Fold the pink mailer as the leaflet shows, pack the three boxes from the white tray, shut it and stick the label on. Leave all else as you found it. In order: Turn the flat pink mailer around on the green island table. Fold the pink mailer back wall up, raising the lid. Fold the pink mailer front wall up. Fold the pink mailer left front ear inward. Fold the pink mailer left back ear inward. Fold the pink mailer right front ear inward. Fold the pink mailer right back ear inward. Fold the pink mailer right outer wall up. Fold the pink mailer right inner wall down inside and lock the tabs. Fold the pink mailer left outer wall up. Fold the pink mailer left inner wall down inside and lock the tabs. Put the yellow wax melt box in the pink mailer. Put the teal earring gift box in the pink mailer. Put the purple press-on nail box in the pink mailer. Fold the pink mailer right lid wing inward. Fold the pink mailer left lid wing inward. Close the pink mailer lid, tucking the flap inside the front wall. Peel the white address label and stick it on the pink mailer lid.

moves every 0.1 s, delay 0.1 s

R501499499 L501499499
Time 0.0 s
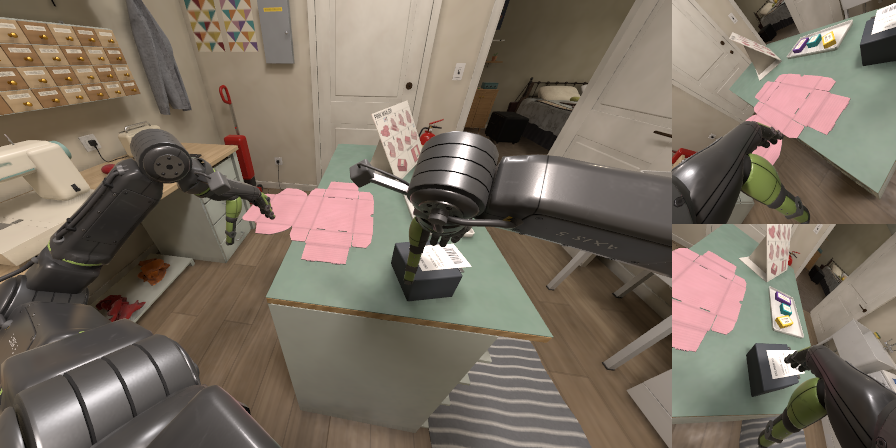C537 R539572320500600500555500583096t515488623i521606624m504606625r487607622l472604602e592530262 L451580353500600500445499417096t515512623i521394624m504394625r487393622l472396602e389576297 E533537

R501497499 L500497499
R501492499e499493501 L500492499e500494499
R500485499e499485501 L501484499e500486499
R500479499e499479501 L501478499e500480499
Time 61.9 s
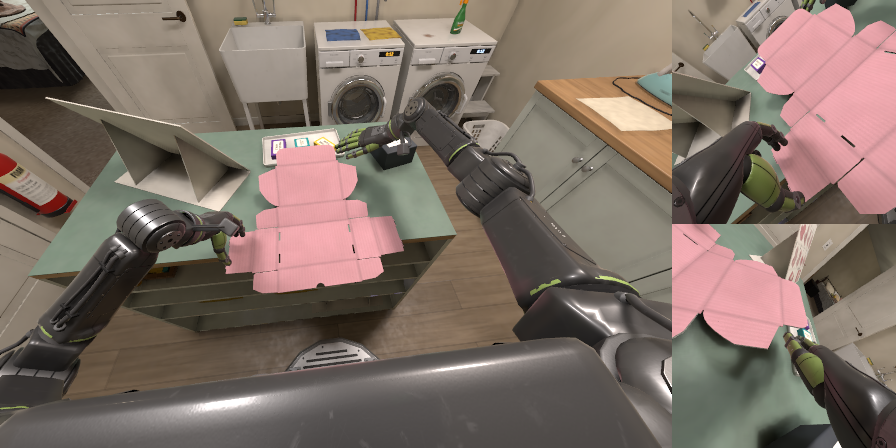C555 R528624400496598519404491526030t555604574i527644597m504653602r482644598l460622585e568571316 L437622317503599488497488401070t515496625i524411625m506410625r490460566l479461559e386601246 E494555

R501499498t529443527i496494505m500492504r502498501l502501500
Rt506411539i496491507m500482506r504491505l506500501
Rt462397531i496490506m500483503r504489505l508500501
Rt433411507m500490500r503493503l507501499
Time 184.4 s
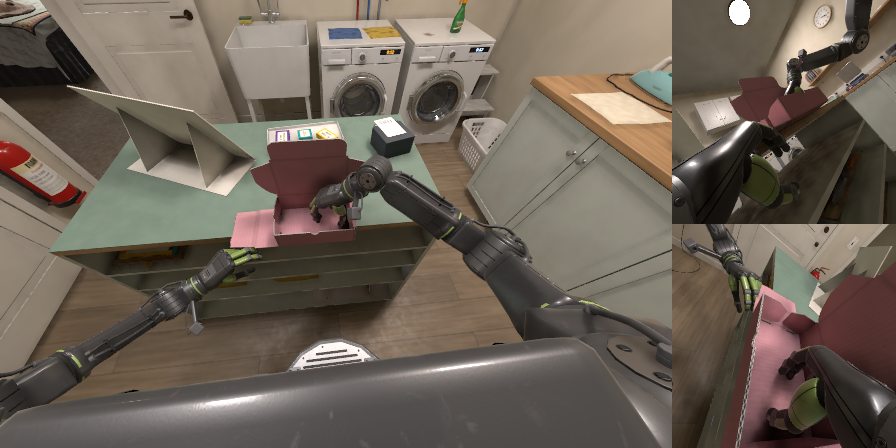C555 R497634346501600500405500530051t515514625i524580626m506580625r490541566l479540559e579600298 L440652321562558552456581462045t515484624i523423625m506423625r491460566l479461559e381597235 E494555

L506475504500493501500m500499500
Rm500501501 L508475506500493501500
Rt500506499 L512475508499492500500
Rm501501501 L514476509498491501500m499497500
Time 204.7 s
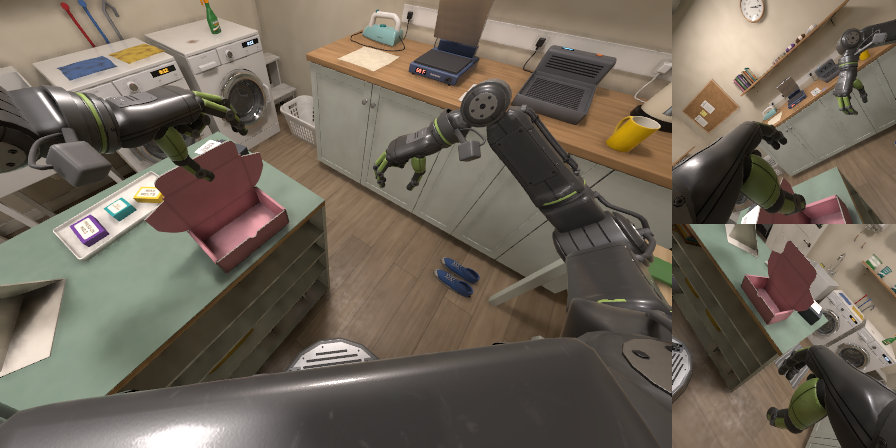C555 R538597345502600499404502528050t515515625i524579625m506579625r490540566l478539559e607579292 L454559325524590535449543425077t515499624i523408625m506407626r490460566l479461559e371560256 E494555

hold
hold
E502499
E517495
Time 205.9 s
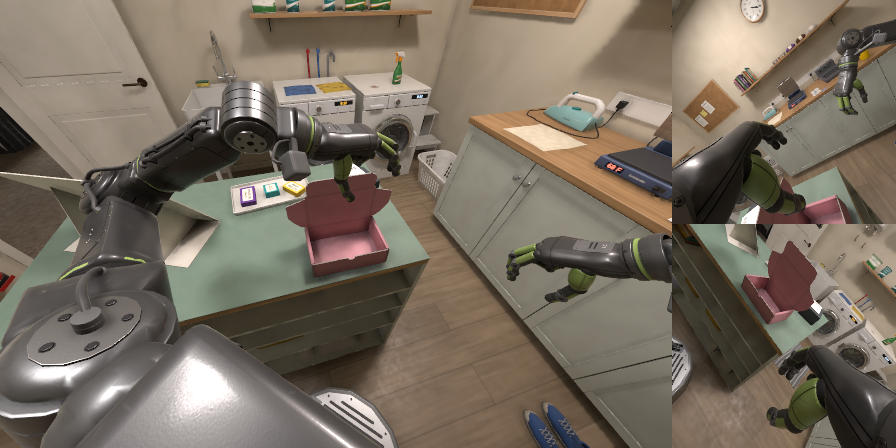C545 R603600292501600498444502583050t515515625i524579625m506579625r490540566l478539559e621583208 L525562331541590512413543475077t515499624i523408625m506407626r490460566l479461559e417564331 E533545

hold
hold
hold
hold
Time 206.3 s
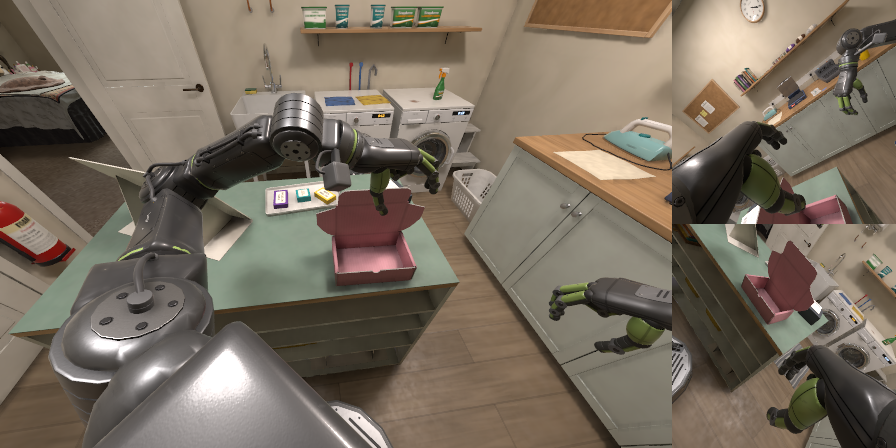C544 R607601285501600498450502586050t515515625i524579625m506579625r490540566l478539559e620583200 L532562329542590509412543480077t515499624i523408625m506407626r490460566l479461559e424564336 E537544

hold
L494501504500498500500
L489503510499495501500
L481506519497490502500
L474509526496487502500
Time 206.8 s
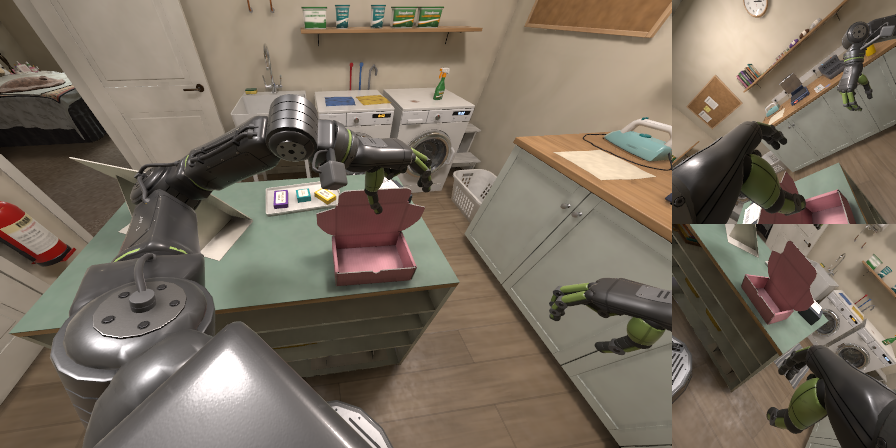C544 R607601285501600498450502586050t515515625i524579625m506579625r490540566l478539559e620583200 L526565335539592511414540470077t515499624i523408625m506407626r490460566l479461559e419563333 E537544

L470511530496485502500
L469512531496484503500
L469513532496484503500
L470515532496483503500
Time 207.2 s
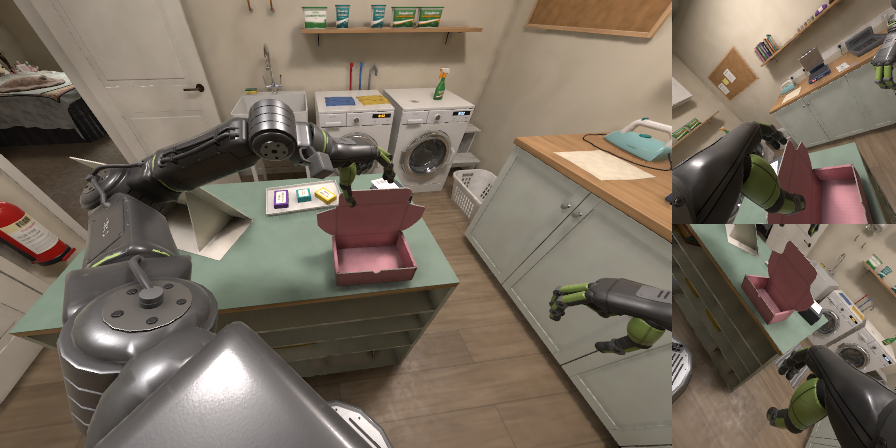C544 R607601285501600498450502586050t515515625i524579625m506579625r490540566l478539559e620583200 L515570348533593513421535450077t515499624i523408625m506407626r490460566l479461559e407558324 E537544

L470516531496483503500
L471517530496484503500
L472518531496484503500
L474519533496484503500
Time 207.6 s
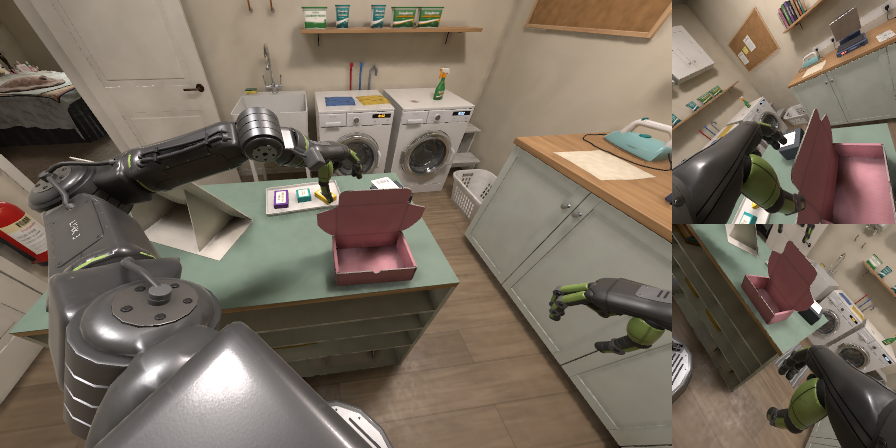C544 R607601285501600498450502586050t515515625i524579625m506579625r490540566l478539559e620583200 L502578362526596514434528430077t515499624i523408625m506407626r490460566l479461559e400554318 E537544

L477520536496484503500
L479522538496484503500
L481522540496484503500
L481523540496484503500
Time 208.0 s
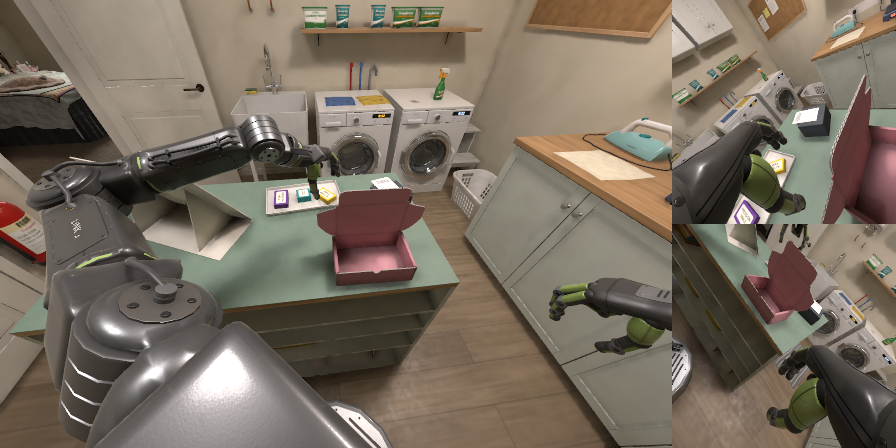C544 R607601285501600498450502586050t515515625i524579625m506579625r490540566l478539559e620583200 L492588379518597513452520415077t515499624i523408625m506407626r490460566l479461559e402557320 E537544

L481523540496483503500
L481523539497483504500
L482523539497484503500
L482524540496484503500e519513514
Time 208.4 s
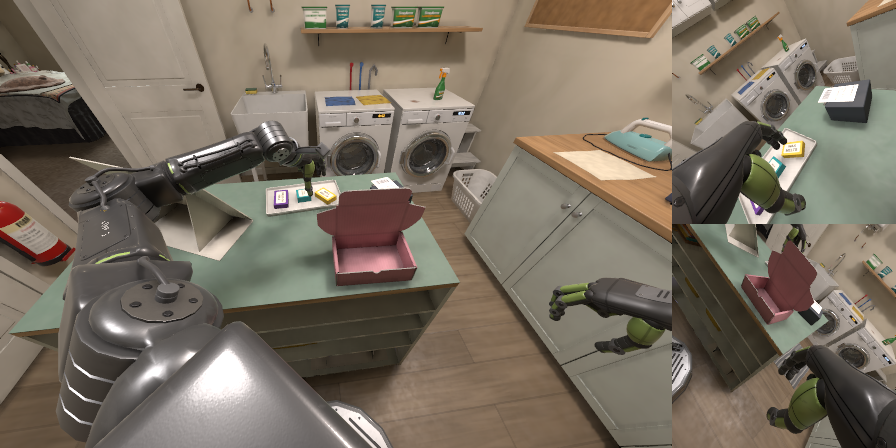C544 R607601285501600498450502586050t515515625i524579625m506579625r490540566l478539559e620583200 L484599397511599510474513404077t515499624i523408625m506407626r490460566l479461559e408563325 E537544

L481524540496484503500e523515515
L482522540497484503500e525515515
L482524540497483503500
L482522540497483503500
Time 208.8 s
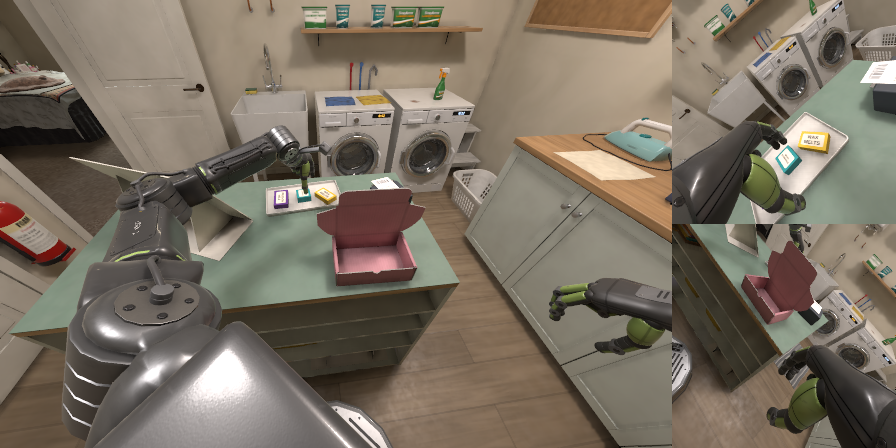C544 R607601285501600498450502586050t515515625i524579625m506579625r490540566l478539559e620583200 L474611417504600505501505400077t515499624i523408625m506407626r490460566l479461559e419569332 E537544

L482522538497484503500
L484520535497486503500
L488514526498490502500
L493508517499493501500
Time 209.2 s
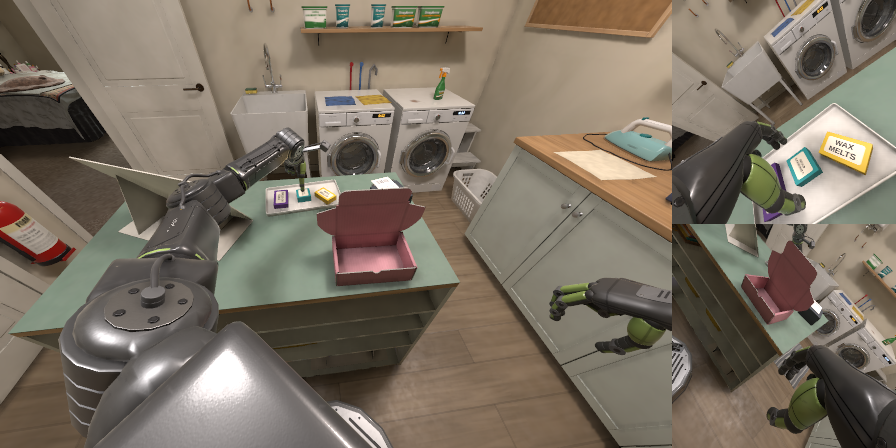C544 R607601285501600498450502586050t515515625i524579625m506579625r490540566l478539559e620583199 L468619429501600500518500402077t515499624i523408625m506407626r490460566l479461559e434573337 E537544

L497502508500496501500
hold
hold
L500498498
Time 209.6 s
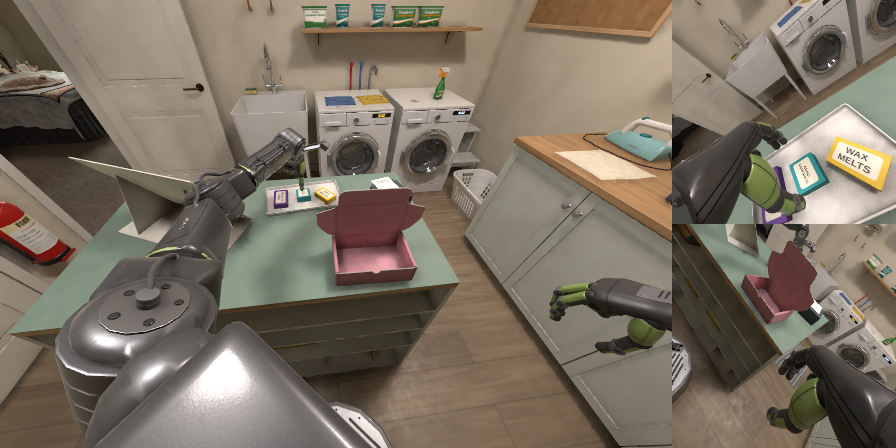C544 R606601285501600498450502586050t515515625i524579625m506579625r490540566l478539559e620583199 L467620432500600500522500402077t515499624i523408625m506407626r490460566l479461559e438573339 E537544

Li500501500
L502498499501503501500t500494501i500503501m500503500
L505498499501506501500t500497500i500502500
L508498498501509502500t500492500i500504500r500500499l500500499
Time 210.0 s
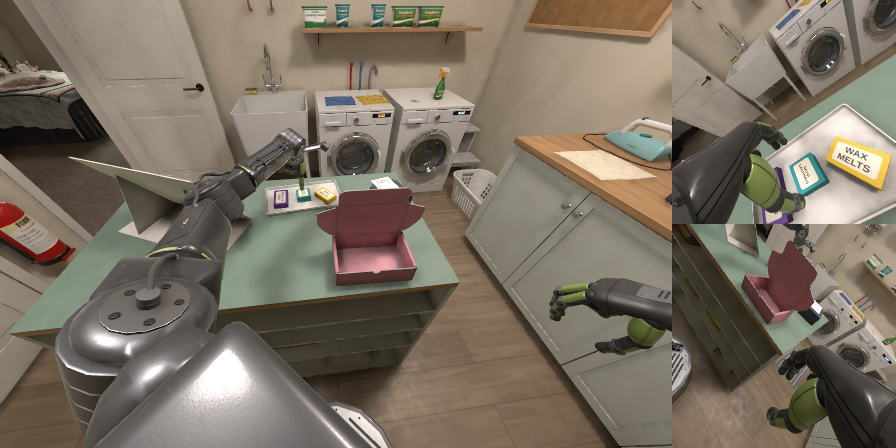C544 R606601285501600498450502586050t515515625i524579625m506579625r490540566l478539559e620583199 L468620432499600500517501402072t515496625i523410626m506409626r490460566l479461559e437573339 E537544

L510498498501512503500t501486500i500507500m500506499r500500497l500500498
L512498498501514504500t500502500i500499500m501500500r500500501l500499500
L513498498501515504500m500499500r500500501l500500501
L513498498501516504500
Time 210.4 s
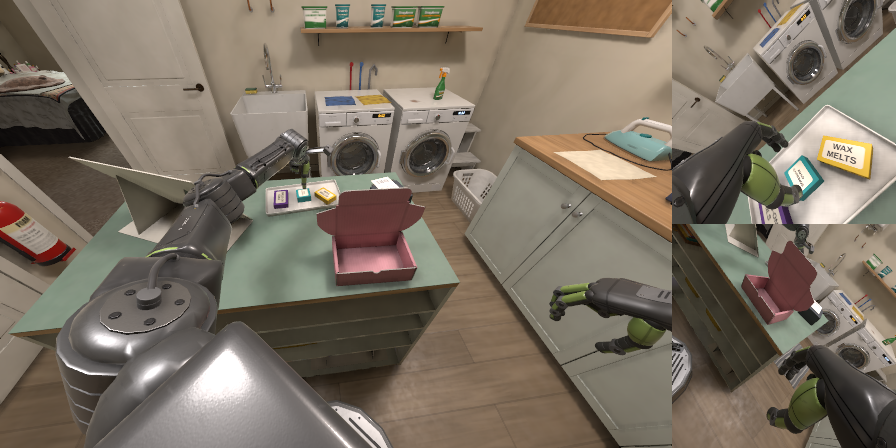C544 R606601285501600498450502586050t515515625i524579625m506579625r490540566l478539559e620583199 L473620432494600503497502400067t515493625i523411626m506411625r490460566l479461559e438574339 E537544

L513498499502516504500i500499500m500499500
L513498498502515504500
L513499498501515504500
L512499498501516504500
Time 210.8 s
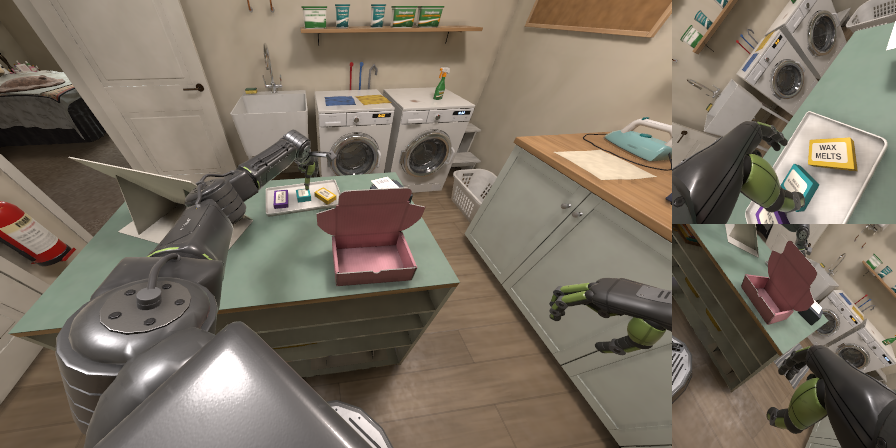C544 R606601285501600498450502586050t515515625i524579625m506579625r490540566l478539559e620583199 L479620432488599507471503404072t515497625i523410626m506410625r490460566l478461560e439574339 E537544

L512498498502516504500
L512498498501515504500
L513498498501515504500
L513498498501515503500
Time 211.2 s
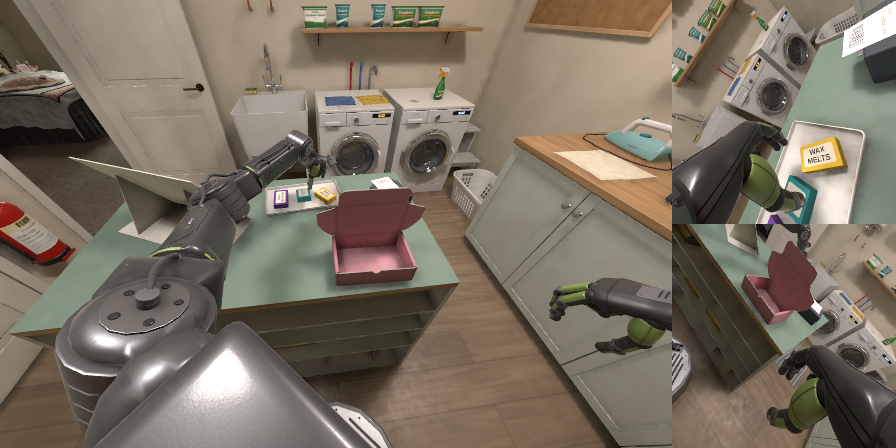C544 R606601285501600498450502586050t515515625i524579625m506579625r490540566l478539559e620583199 L484620432484598512449502414072t515497625i523410626m506410625r490460566l478461560e441574339 E537544

L512498498502515503500
L511498498502515504500
L511498498501514504500
L509498498501510503500
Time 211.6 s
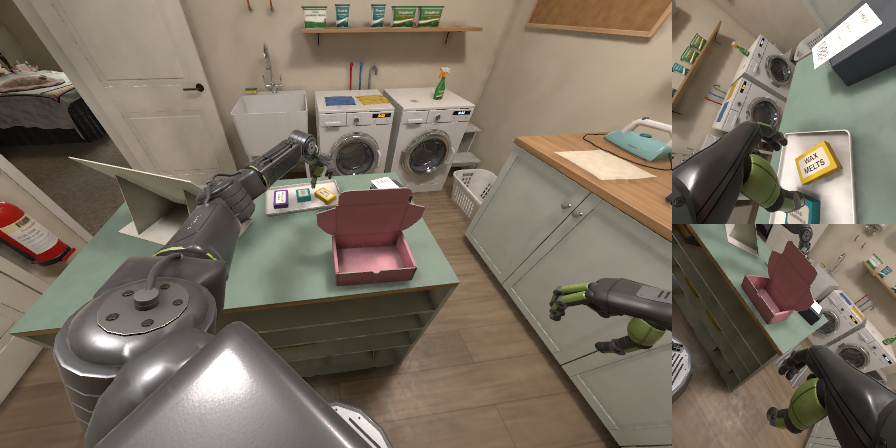C544 R606601285501600498450502586050t515515625i524579625m506579625r490540566l478539559e620583199 L489620432482597518432501427072t515497625i523410626m506410625r490460566l478461560e444574340 E537544

L505498498500507502500
hold
hold
L500499499
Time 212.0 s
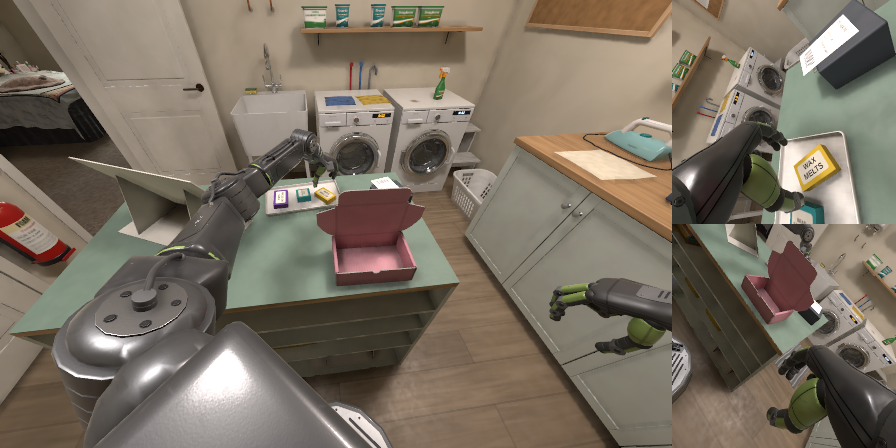C544 R606601285501600498450502586050t515515625i524579625m506579625r490540566l478539559e620583199 L490620432482597518428500430072t515497625i523410626m506410625r490460566l478461560e445574340 E537544

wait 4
L500498498
hold
hold
L500504498
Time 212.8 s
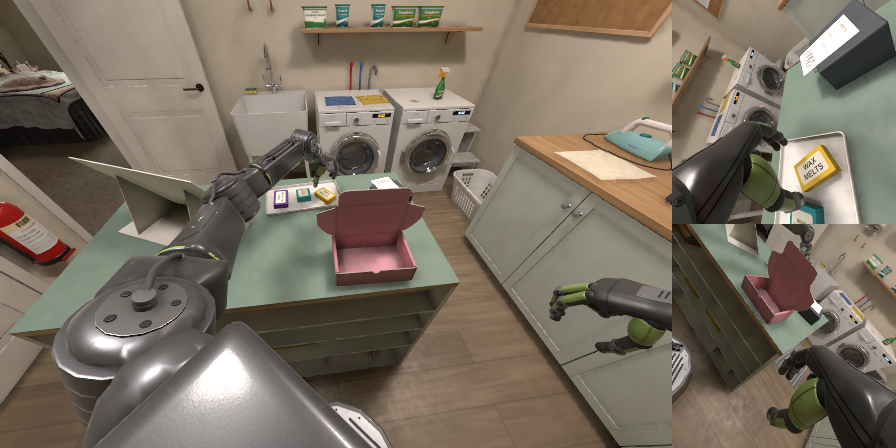C544 R606601285501600498450502586050t515515625i524579625m506579625r490540566l478539559e620583199 L490620432482597518428500430072t515497625i523410626m506410625r490460566l478461560e446574340 E537544

L500511498
L500518498
L500522498
L500521499501501500500
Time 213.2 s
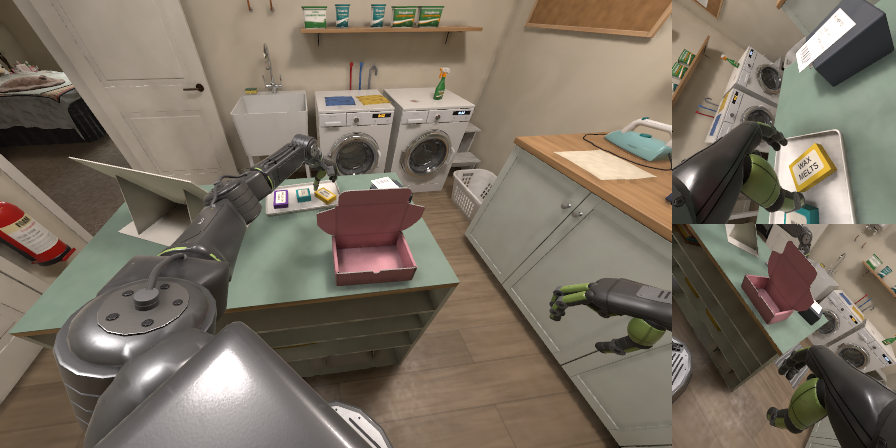C544 R606601285501600498450502586050t515515625i524579625m506579625r490540566l478539559e620583199 L490626432482597518428500430072t515497625i523410626m506410625r490460566l478461560e447577340 E537544

L501517499
L500514498
L500512498
L499510498
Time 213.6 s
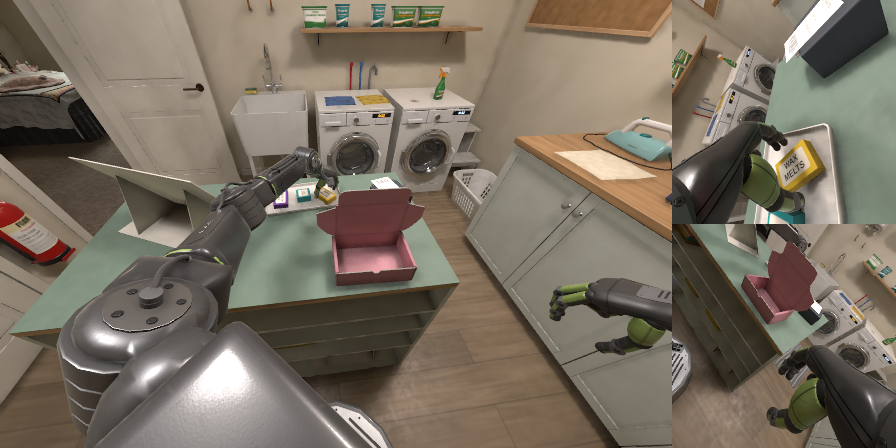C544 R606601285501600498450502586050t515515625i524579625m506579625r490540566l478539559e620583199 L490635432482596519428500431072t515497625i523410626m506410625r490460566l478461560e449580339 E537544

L500507498
L500503499
hold
hold
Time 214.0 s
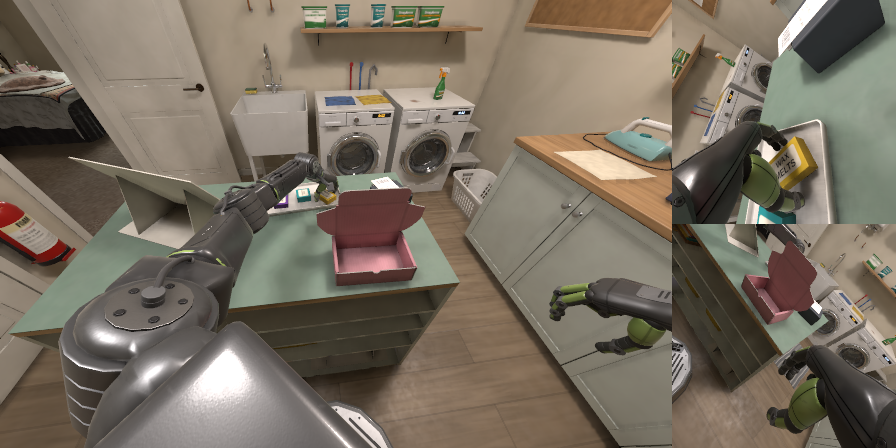C544 R606601285501600498450502586050t515515625i524579625m506579625r490540566l478539559e620583199 L490637432482596519428500431072t515497625i523410626m506410625r490460566l478461560e450580339 E537544

L500498498
hold
hold
Lt500496500i500505500m500506500
Lt500490500i500511500m500512500
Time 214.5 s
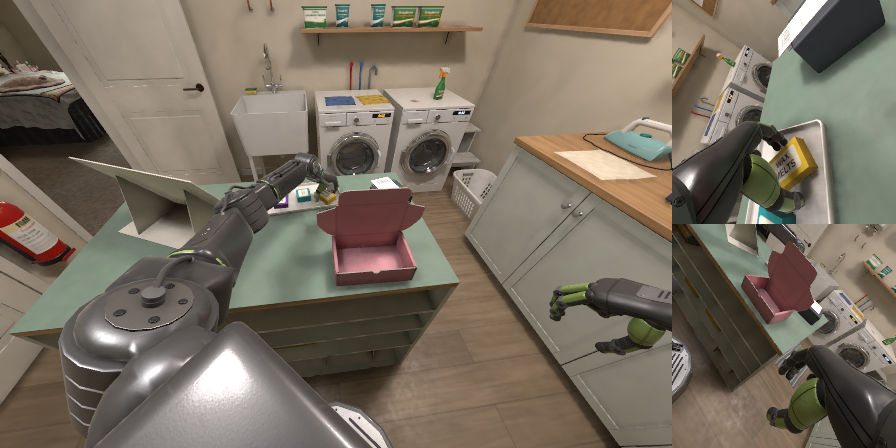C544 R606601285501600498450502586050t515515625i524579625m506579625r490540566l478539559e620583199 L490637432482596519428500431071t515497625i523410626m506410625r490460566l478461560e449580339 E537544

Lt500490500m500512500
Lt500490500i500511500m500512500
Lt500491500i500505500m500505500
Lt500492500i500505500m500502500
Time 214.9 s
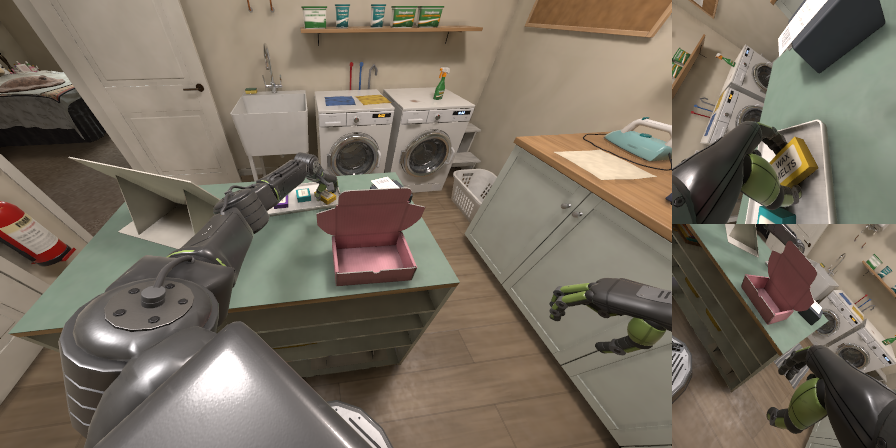C544 R606601285501600498450502586050t515515625i524579625m506579625r490540566l478539559e620583199 L490637432482596519428500431048t515486625i523422626m506424626r490460566l478461560e449580339 E537544

Lt500500499i500501499m500502499
Lt501495499i500504499m500506498r500500499l501499499
Lt501490498i500507499m500509498r500500497l501500497
Lt501486498
